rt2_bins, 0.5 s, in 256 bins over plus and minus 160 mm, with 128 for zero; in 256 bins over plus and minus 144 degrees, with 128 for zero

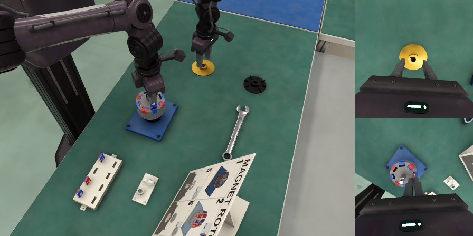R 423 34 150, 0 0 -100, 87 -49 0, 4. L 398 352 45, 0 0 -100, 4 -100 0, 48. Base. Camera 812 -339 812, -35 45 -82, 80 61 -1

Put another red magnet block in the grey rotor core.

0 128 128 120 128 128 128 254 128 128 128 128 128 128 143 128 128 128
